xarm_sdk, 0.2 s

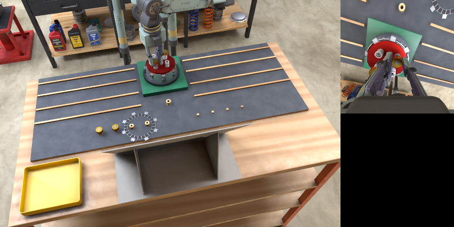R 559 -20 141, 0 0 -100, 28 -96 0, 23. Base. Camera 1438 -110 926, -60 10 -79, 20 98 -3
arm.set_servo_cartesian([558.8, -19.6, 140.6, -179.8, 0.0, 16.5])
arm.set_gripper_position(160)
base.move(0.0, 0.0, 0.0)

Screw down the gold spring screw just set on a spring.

arm.set_servo_cartesian([557.9, -19.3, 140.6, -179.8, 0.0, -14.5])
arm.set_gripper_position(84)
base.move(-0.2, 0.0, 0.0)
